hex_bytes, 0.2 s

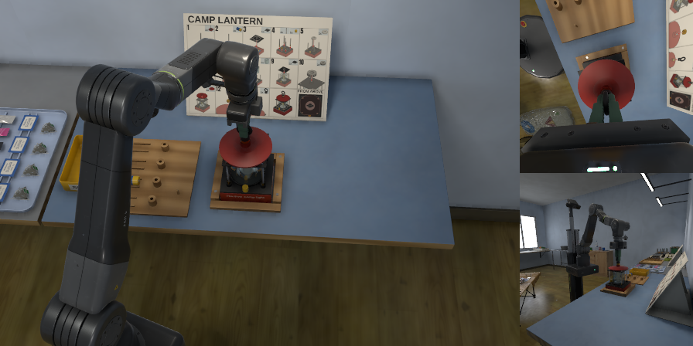R -66 1069 941, 0 100 0, 24 0 97, 8. Camera 2067, -2 80 60, 100 3 0

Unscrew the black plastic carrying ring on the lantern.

80D8037FF7FB8012E6FF1
